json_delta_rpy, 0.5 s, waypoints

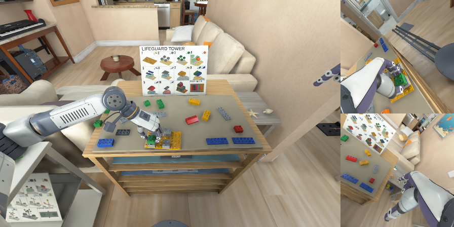R 391 -420 328, 0 0 -100, 100 0 0, 72, tips 15 -12 123, 15 105 124, 6 44 74, -10 40 66, -21 39 60. L 439 81 66, 0 0 -100, 10 100 0, 28, tips 14 -25 124, 24 -68 125, 7 -68 125, -10 -43 57, -22 -42 52. Base. Head 0 45. Camera 131 0 521, 71 0 -71, 0 -100 0

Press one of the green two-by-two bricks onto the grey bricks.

{"right": {"position": {"x": 0.1, "y": 0.2, "z": 0.2}, "thumb": {"thumb_x": -0.2, "thumb_y": 0.3, "thumb_z": 0.1}, "index": {"index_x": 0.1, "index_y": 0.2, "index_z": 0.4}, "middle": {"middle_x": 0.0, "middle_y": -0.3, "middle_z": 0.6}, "ring": {"ring_x": -0.1, "ring_y": 0.1, "ring_z": 0.0}, "little": {"little_x": 0.1, "little_y": 0.1, "little_z": 0.0}}, "left": {"position": {"x": -0.1, "y": 1.9, "z": -5.2}, "rotation": {"roll": -1.0, "pitch": 0.0, "yaw": 1.5}, "grip": 0.14, "thumb": {"thumb_x": -0.1, "thumb_y": -6.7, "thumb_z": -1.5}, "index": {"index_x": -0.8, "index_y": 2.7, "index_z": -1.0}, "middle": {"middle_x": -0.5, "middle_y": 4.1, "middle_z": -0.9}, "ring": {"ring_x": -0.1, "ring_y": 0.7, "ring_z": -0.3}, "little": {"little_x": 0.6, "little_y": 0.8, "little_z": 0.6}}, "base": {"forward": 0.1, "left": 0.0, "turn_left": 0.0}}
